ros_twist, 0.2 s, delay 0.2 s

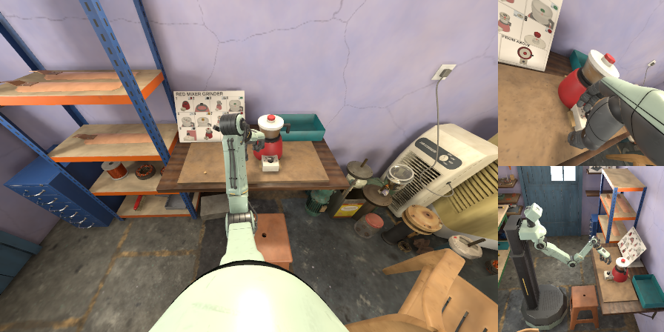R 702 -12 144, 3 -3 -100, 80 -60 4, 59, tips 19 17 149, 30 95 150, 8 96 150, -13 48 80. Base. Head 0 46. Camera 110 0 665, 69 0 -72, 0 -100 0

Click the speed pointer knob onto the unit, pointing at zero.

twist: {linear: {x: -0.002, y: 0.004, z: 0.002}, angular: {x: 0.01, y: -0.02, z: 0.01}}
gripper: {position: 0.059}
thumb: {thumb_x: 0.000, thumb_y: 0.000, thumb_z: 0.000}
index: {index_x: 0.000, index_y: 0.000, index_z: 0.000}
middle: {middle_x: 0.000, middle_y: 0.000, middle_z: 0.000}
ring: {ring_x: 0.000, ring_y: 0.000, ring_z: 0.000}
cmd_vel: {linear: {x: 0.000, y: 0.000}, angular: {z: 0.00}}
head: {pan: 0.00, tilt: 0.00}
